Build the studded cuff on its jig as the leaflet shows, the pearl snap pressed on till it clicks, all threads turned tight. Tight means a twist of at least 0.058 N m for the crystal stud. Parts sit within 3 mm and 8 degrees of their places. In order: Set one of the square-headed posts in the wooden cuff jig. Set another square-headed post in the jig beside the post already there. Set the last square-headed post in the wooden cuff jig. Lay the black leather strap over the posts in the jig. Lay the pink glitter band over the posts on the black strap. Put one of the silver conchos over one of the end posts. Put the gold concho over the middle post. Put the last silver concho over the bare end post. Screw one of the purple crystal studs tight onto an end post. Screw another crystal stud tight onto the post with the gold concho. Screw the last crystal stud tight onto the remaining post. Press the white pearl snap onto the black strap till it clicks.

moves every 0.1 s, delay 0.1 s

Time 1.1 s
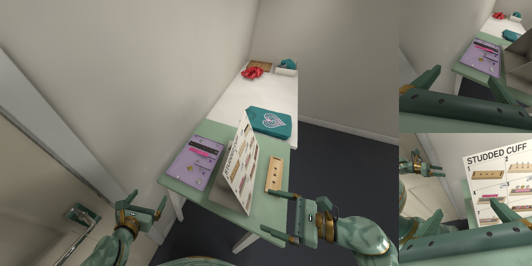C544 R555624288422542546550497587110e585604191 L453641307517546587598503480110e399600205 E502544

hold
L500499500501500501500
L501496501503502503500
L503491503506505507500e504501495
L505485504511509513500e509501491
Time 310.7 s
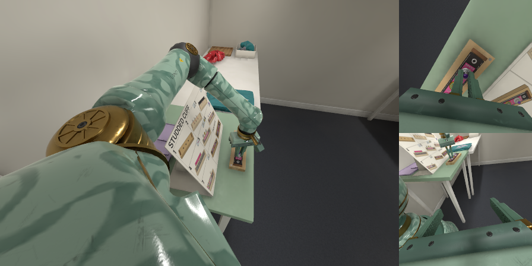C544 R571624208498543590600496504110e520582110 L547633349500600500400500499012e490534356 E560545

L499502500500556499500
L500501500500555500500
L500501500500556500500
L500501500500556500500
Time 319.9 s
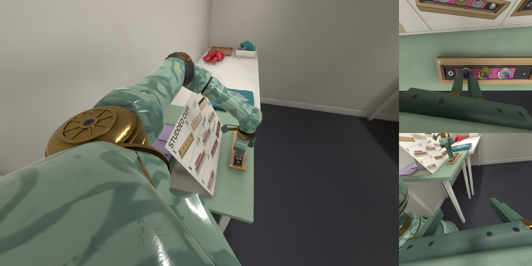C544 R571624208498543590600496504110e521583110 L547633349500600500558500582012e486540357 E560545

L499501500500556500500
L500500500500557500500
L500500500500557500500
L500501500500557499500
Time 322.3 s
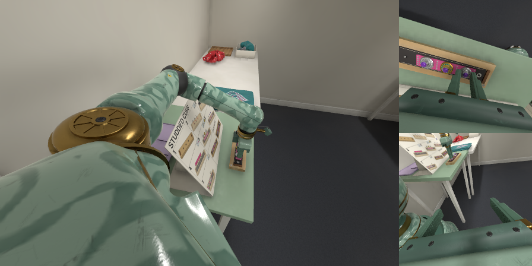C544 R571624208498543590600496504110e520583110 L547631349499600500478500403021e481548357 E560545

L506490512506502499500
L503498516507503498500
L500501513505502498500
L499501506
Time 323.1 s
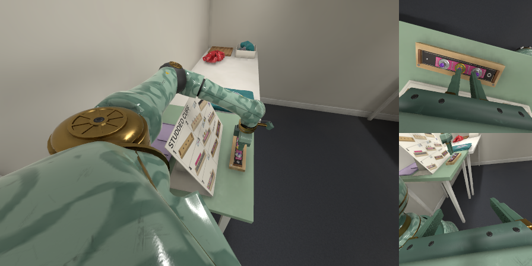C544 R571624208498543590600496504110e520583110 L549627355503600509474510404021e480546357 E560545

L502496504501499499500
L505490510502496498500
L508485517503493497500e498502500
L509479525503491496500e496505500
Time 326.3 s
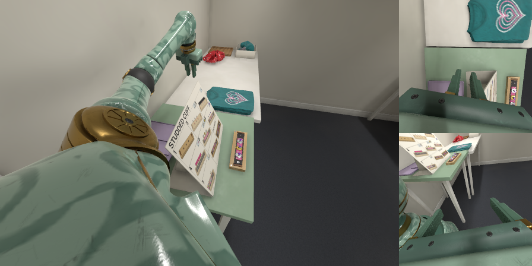C544 R571624208498543590600496504110e521583110 L492575427506596526588507453021e454550356 E560545

L485518497498499500500
L484519496498498500500
L484519494497498500500
L484519491e480499493
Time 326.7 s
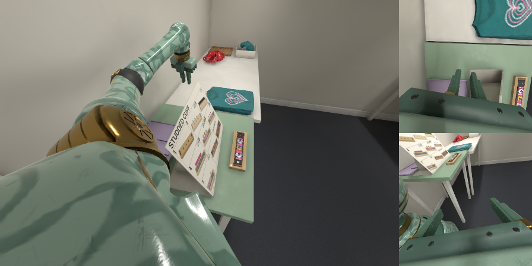C544 R571624208498543590600496504110e521583110 L485584426506597523589505455021e446550354 E560545

L484518489498499500500e482509491
L482518488498499500500
L478522483497498500500
L469529473496497501500
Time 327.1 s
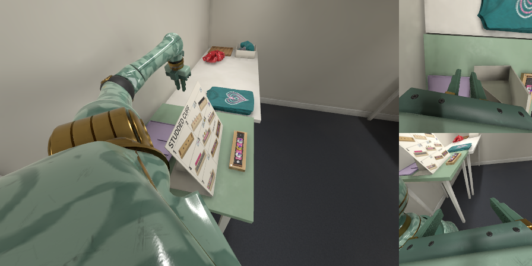C544 R571624208498543590600496504110e521583110 L478592421506598521590504457021e438553351 E560545

L462533464495496501500
L461532459495496501500e473537465
L463530455495497501500
L464527452495497501500
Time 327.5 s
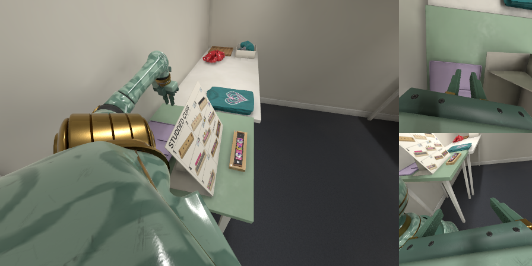C544 R571624208498543590600496504110e521582110 L462605406504599515592502461021e429571339 E560545

L466524449496497501500
L468522447496498502500
L471521446495498501500
L472520445495498501500e482514448
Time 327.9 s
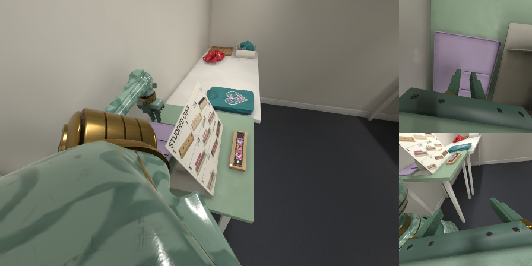C544 R571624208498543590600496504110e521582110 L447615384502599511594501465021e417581319 E560545

L473518444495497501500e486513446
L473518442
L475518442496498500500
L476518442495498501500e500507441
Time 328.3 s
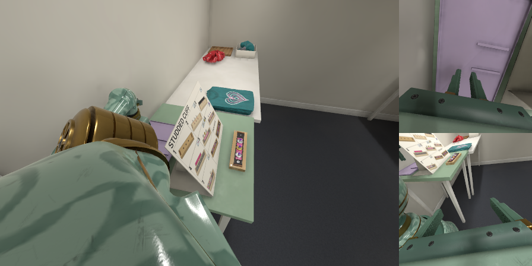C544 R571624208498543590600496504110e521582110 L434622360501600506595501468021e410587295 E560545

L478518446495498501500e508509445
L482519453496498500500
L488521464497499500500
L494522479498499500500
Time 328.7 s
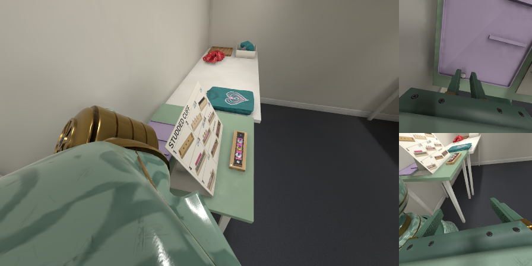C544 R571624208498543590600496504110e521583110 L424629339500600502596500472021e412591271 E560545

L499519492
L501510498499500500500
hold
hold
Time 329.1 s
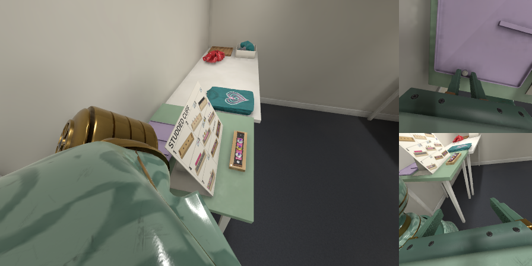C544 R571624208498543590600496504110e521583110 L423636335500600500596500472021e418595264 E560545

hold
L501501500
L500503500
L500504501
L500504501
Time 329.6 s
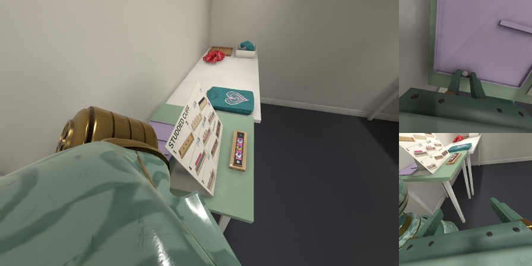C544 R571624208498543590600496504110e521583110 L424636335500600500596500472021e419596265 E560545

L500504500
L500505500
L500505500
L500504500e507505500
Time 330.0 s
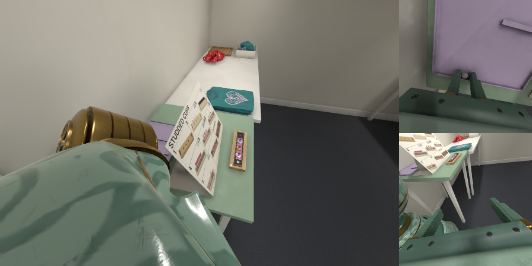C544 R571624208498543590600496504110e521583110 L424638336500600500596500472021e420597265 E560545

L500504500
L500504500
L500505500
L500500500
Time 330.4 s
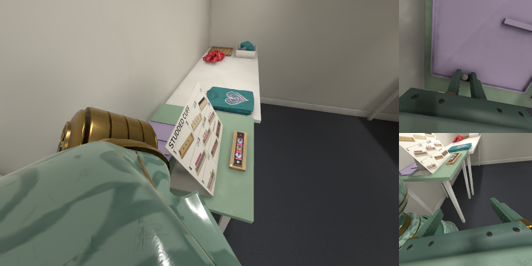C544 R571624208498543590600496504110e521583110 L424640336500600500596500472022e423599265 E560545

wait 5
L500499500
hold
hold
L500499500500500500478
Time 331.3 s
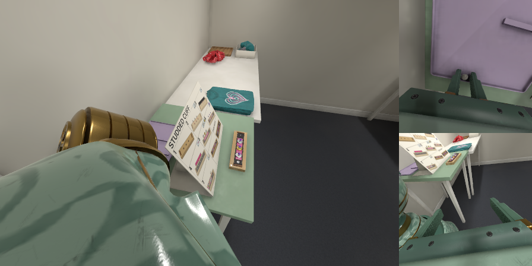C544 R571624208498543590600496504110e521583110 L424640335500600500596500472021e422599265 E560545

hold
hold
hold
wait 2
L500490501
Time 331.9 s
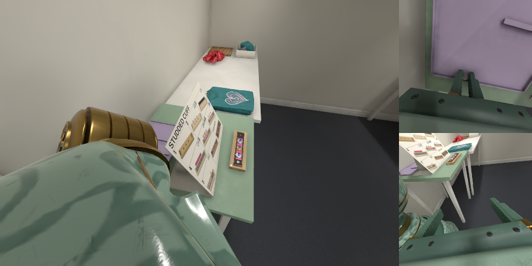C544 R571624208498543590600496504110e521583110 L424640335500600500596500472014e422599265 E560545

L502481504
L507480517501500499500
L514484532502500499500e486494534
L520488546502500499500e492498548
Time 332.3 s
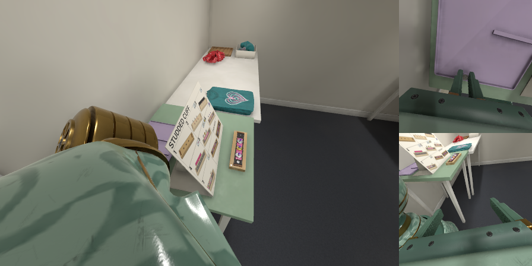C544 R571624208498542591600496504110e521583111 L426633341500600501596500472014e416595269 E560545

L524489556503500499500e497499557
L526489560504500499500e503498560
L527489560504500499500e510498558
L528489560504500499500e516496557
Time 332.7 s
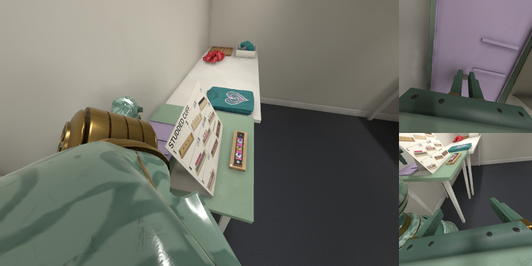C544 R571624208498543590600496504110e521583110 L437628364501600504596500472014e415593292 E560545

L528488560505500499500e520494555
L528487560505500499500e524492552
L529485559505500499500e527488551
L529483558505501499500e527484548
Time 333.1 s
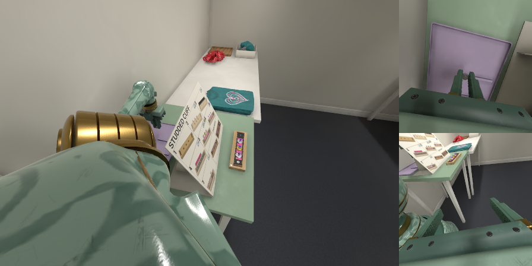C544 R571624208498543590600496504110e521583110 L449624390503600509596500472014e423590317 E560545

L530481557505501499500e528479546
L531478556505500499500e530474544
L531475554506500498500
L530474550506500498500
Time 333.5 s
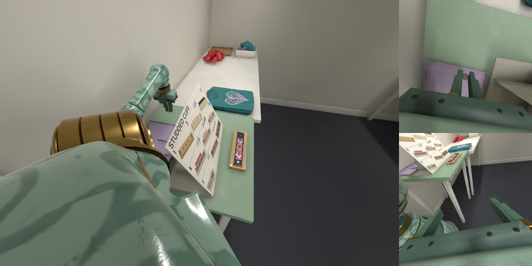C544 R571624208498543590600496504110e521583110 L463615414504599514596500472014e436580337 E560545

L528472546506500498500
L526469540506500499500
L526465534506501499500
L524466528505501499500
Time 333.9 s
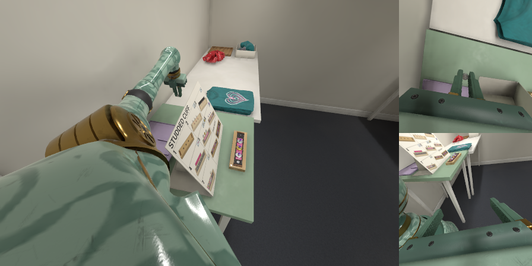C544 R571624208498543590600496504110e521583110 L474603432505598521596501472014e450564351 E560545

L520469522505500499500
L516473515504500499500
L513475510503501499500
L511476506503500499500
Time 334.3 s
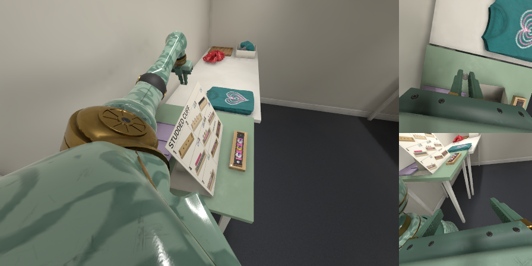C544 R571624208498543590600496504110e521583110 L482590441507596526596501472014e463554357 E560545

L510477504503500500500
L509477504503500500500
L509478504502500499500
L507482503
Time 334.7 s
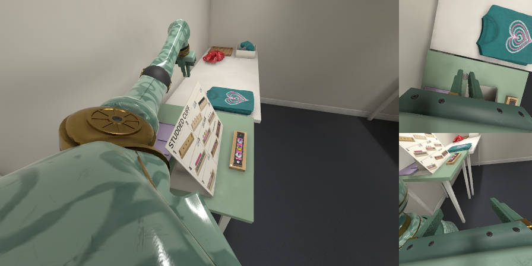C544 R571624208498543590600496504110e521583110 L486580443508595530596501472014e467548358 E560545

L504490501501500500500
hold
hold
hold
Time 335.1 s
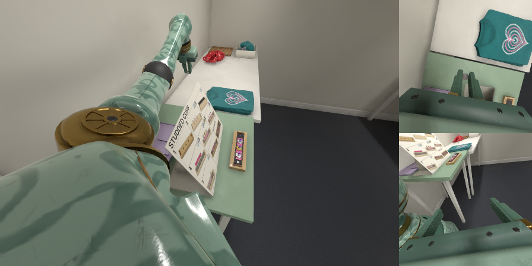C544 R571624208498543590600496504110e521583110 L488576443508595531596501472014e470546358 E560545

hold
L502499500
L505499500
L508499500
L512498500499501500500e508490501
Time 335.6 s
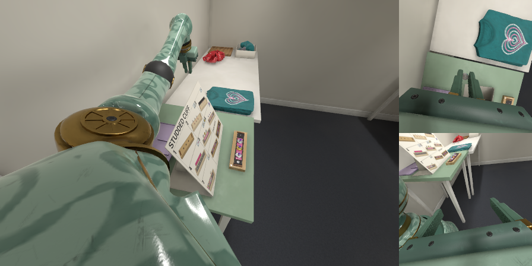C544 R571624208498543590600496504110e521583110 L489576443508595531596501472014e470545358 E560545

L517497499498501500500e512484501
L522497498498500500500e516484500
L527499497498500501500e522483498
L530500496498501501500e526479497
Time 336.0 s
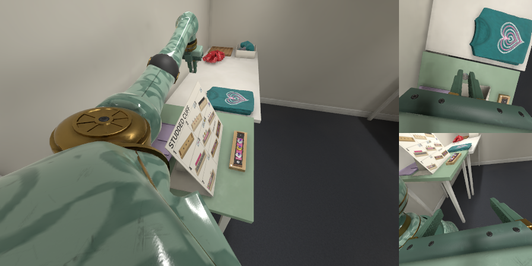C544 R571624208498543590600496504110e521583110 L496576443508595529596501471014e476540358 E560545

L528500496e528476496
L526500494499501500500
L525501491499502501500e512502499
L525504491498502501500e512502498
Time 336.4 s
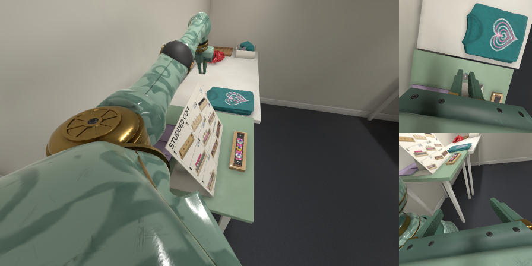C544 R571625208498543590600497504110e521583111 L509576440508596526595501470014e486532356 E560545

L540511484497503501500e524500496
L552518477495503500500e530501491
L548521476496502500500e529506491
L533518481497501500500e509515498
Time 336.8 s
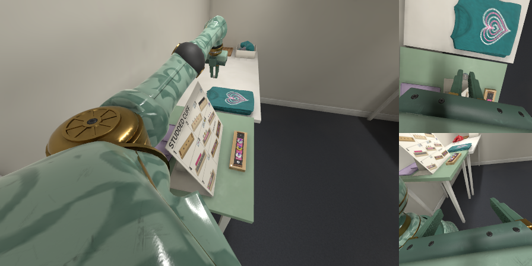C544 R571624208498543590600496504110e521583110 L525580433507597522594501466014e496533354 E560545

L526519481497502500500e492523503
L527526474496502501500e486525504
L531535465496501501500e485523505
L530540459495501501500e484519502
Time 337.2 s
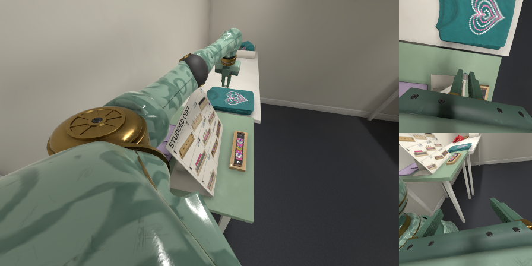C544 R571624208498543590600496504110e521583110 L539589424506598519594501465014e496541354 E560545

L521543457495500500500e484514504
L513544457495499500500e484511504
L507543459495498501500e486507502
L502540462495497501500e488504502
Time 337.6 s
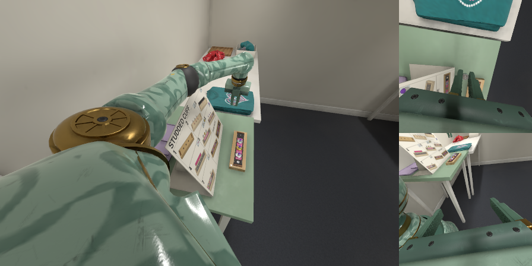C544 R571624208498543590600496504110e521583110 L549607407504599514594501465014e489548355 E560545

L497534467496497500500e489502503
L494529472497497500500e490501502
L493523477497497500500e493500502
L494517483498498501500e495501501
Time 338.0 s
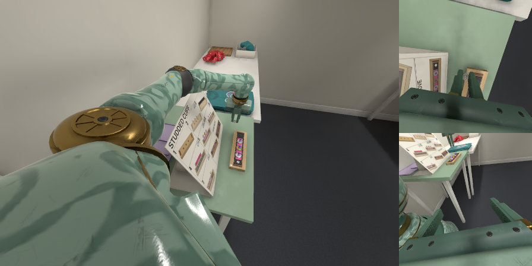C544 R571624208498543590600496504110e521583110 L548623393503600509595500469014e484549356 E560545

L496510490499498501500e496501500
L497505495e498500500
hold
hold
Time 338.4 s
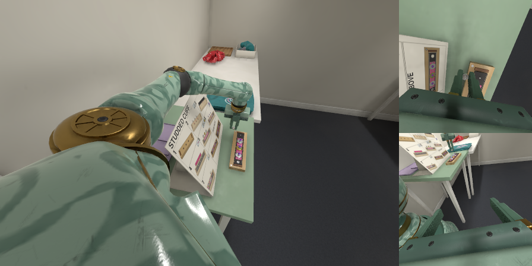C544 R571624208498543590600496504110e521583110 L546628388502600507596501472014e483549356 E560545

hold
L509498496498500500500
L517498492496500501500
L522501490496500501500
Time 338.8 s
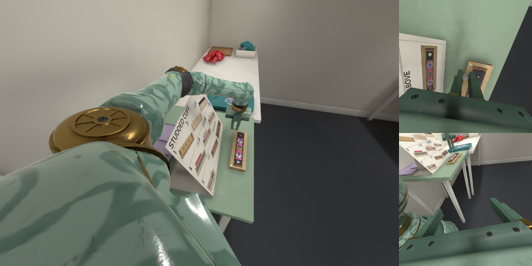C544 R571624208498543590600496504110e521583110 L549628387502600505596500472014e484549356 E560545

L521505490496500501500
L513510493
L505514497499500500500
L501509500
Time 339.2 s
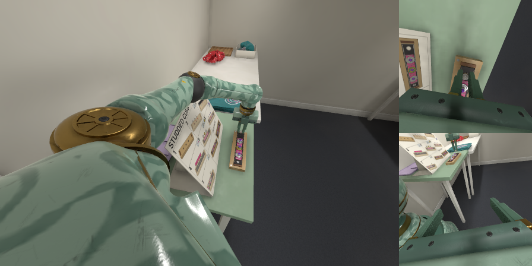C544 R571624208498543590600496504110e521583110 L556631383500600500596500472014e494552353 E560545

hold
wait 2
L500500499
L501501498
L502501498
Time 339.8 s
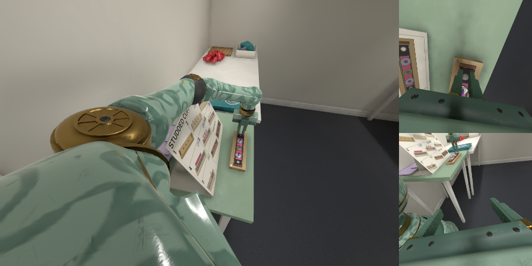C544 R571624208498543590600496504110e521583110 L556632383500600500596500472014e495553352 E560545

L501502499
L500503499
L500504500
L500504500
